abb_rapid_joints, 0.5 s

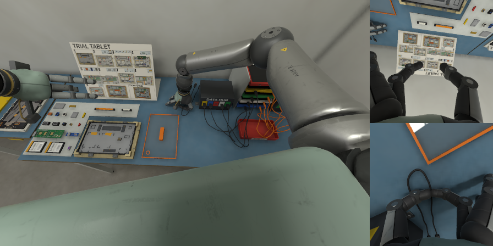R joints 88 16 -117 79 -60 2 101, 572 -87 2, 4 3 -100, 59 81 5, 0, tips 0 -9 129, 23 99 132, 0 6 131, -23 98 133. L joints 144 80 -123 137 -71 -6 46, 499 325 322, 59 -11 -80, 17 99 -1, 34, tips 0 27 145, 23 -102 129, 0 -25 147, -23 -102 129. Torso joints 791. Base. Camera 119 -10 659, 47 -9 -88, -19 -98 0
T_ROB_R: MoveAbsJ [88.3,16.0,-117.2,79.1,-59.7,2.3,100.5], vmax, fine, tool0;
T_ROB_R: g_MoveTo 0.0;
T_ROB_R: Set_thumb [0.0,-8.7,129.4];
T_ROB_R: Set_index [23.0,98.8,132.0];
T_ROB_R: Set_middle [0.0,5.6,131.5];
T_ROB_R: Set_ring [-23.0,98.0,132.8];
T_ROB_L: MoveAbsJ [144.2,79.9,-123.4,136.6,-71.4,-6.0,46.4], vmax, fine, tool0;
T_ROB_L: g_MoveTo 34.1;
T_ROB_L: Set_thumb [0.0,26.7,144.8];
T_ROB_L: Set_index [23.0,-102.0,129.3];
T_ROB_L: Set_middle [0.0,-25.1,146.6];
T_ROB_L: Set_ring [-23.0,-102.5,129.4];
Set_torso [791.2];
Set_base [0.0,0.0,0.0];

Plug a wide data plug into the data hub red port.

T_ROB_R: MoveAbsJ [91.5,17.6,-114.9,82.7,-63.1,3.3,102.0], vmax, fine, tool0;
T_ROB_R: Set_thumb [0.0,-2.4,125.8];
T_ROB_R: Set_index [23.0,87.1,140.1];
T_ROB_R: Set_middle [0.0,-4.4,125.5];
T_ROB_R: Set_ring [-23.0,86.0,140.9];
T_ROB_L: MoveAbsJ [144.3,79.9,-123.4,136.7,-71.5,-6.0,46.4], vmax, fine, tool0;
T_ROB_L: g_MoveTo 34.3;
T_ROB_L: Set_thumb [0.0,26.8,144.7];
T_ROB_L: Set_index [23.0,-102.2,129.1];
T_ROB_L: Set_middle [0.0,-25.5,146.5];
T_ROB_L: Set_ring [-23.0,-102.2,129.7];
